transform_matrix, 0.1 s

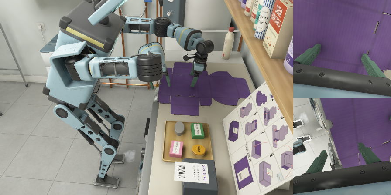R 410 -38 897, 26 -1 -96, 96 -1 26, 84. L 590 62 883, -22 2 -98, 2 100 2, 110. Base. Camera 473 -1098 1631, -11 79 -61, 99 11 -3
right matrix: 0.012 0.964 0.265 0.410 1.000 -0.011 -0.005 -0.038 -0.002 0.265 -0.964 0.897; gripper: 0.084
left matrix: -0.975 0.020 -0.220 0.590 0.016 1.000 0.021 0.062 0.220 0.017 -0.975 0.883; gripper: 0.110
base: 0.000 0.000 0.000

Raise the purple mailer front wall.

right matrix: 0.011 0.961 0.275 0.427 1.000 -0.012 0.002 -0.040 0.005 0.275 -0.962 0.884
left matrix: -0.979 0.018 -0.205 0.594 0.014 1.000 0.023 0.063 0.205 0.020 -0.979 0.875
